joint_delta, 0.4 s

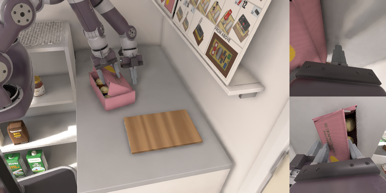R joints -31 45 0 111 -33 17 -29, 443 2 101, 22 -5 -97, -98 -4 -22, 59. L joints -10 69 0 72 35 41 -108, 560 21 39, 0 -38 -93, 100 0 0, 0. Torso joints 808. Base. Camera 223 -825 683, 33 71 -63, 92 -40 4

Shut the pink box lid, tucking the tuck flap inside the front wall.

R486486528512399478603513 L500499500501500500500500 B500500500
